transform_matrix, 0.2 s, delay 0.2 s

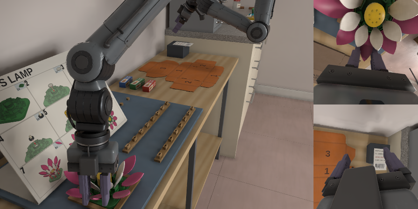R 494 -309 208, 60 -11 -79, 27 -90 33, 94. L 161 812 68, -9 19 -98, -89 -45 -1, 31. Base. Camera -158 1121 512, 43 -78 -46, -88 -48 0
right matrix: 0.750 0.270 0.604 0.494 0.415 -0.903 -0.112 -0.309 0.515 0.334 -0.789 0.208; gripper: 0.094
left matrix: 0.444 -0.892 -0.085 0.161 -0.872 -0.452 0.187 0.812 -0.205 -0.009 -0.979 0.068; gripper: 0.031
base: 0.000 0.000 0.000

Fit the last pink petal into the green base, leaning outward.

left matrix: 0.444 -0.892 -0.086 0.162 -0.872 -0.452 0.187 0.811 -0.205 -0.008 -0.979 0.062; gripper: 0.029
